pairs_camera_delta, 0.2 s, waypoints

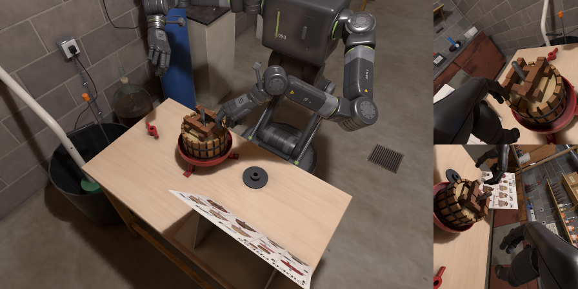R -216 -272 1035, -33 83 46, 48 56 -67, 28, tips 15 25 125, 23 68 125, 6 68 125, -10 40 66, -22 39 60. L 49 -74 981, -11 60 80, 96 -14 23, 55, tips 15 -12 124, 24 -82 125, 6 -82 125, -10 -40 66, -21 -39 59. Base. Camera 949, -3 -63 -78

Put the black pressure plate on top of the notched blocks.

R: position x=+0 y=+0 z=+0 rotation rx=+0.6 ry=+0.4 rz=-0.1 grip=-1 thumb thumb_x=+0 thumb_y=+0 thumb_z=+0 index index_x=+0 index_y=+0 index_z=+0 middle middle_x=+0 middle_y=+0 middle_z=+0 ring ring_x=+0 ring_y=+0 ring_z=+0 little little_x=+0 little_y=+0 little_z=+0 | L: position x=+31 y=+28 z=+2 rotation rx=-7.4 ry=+11.2 rz=+11.9 grip=+1 thumb thumb_x=+0 thumb_y=+0 thumb_z=+0 index index_x=+0 index_y=+0 index_z=+0 middle middle_x=+0 middle_y=+0 middle_z=+0 ring ring_x=+0 ring_y=+0 ring_z=-1 little little_x=+0 little_y=+0 little_z=-1 | base forward=+0 left=+0 turn_left=-0.1
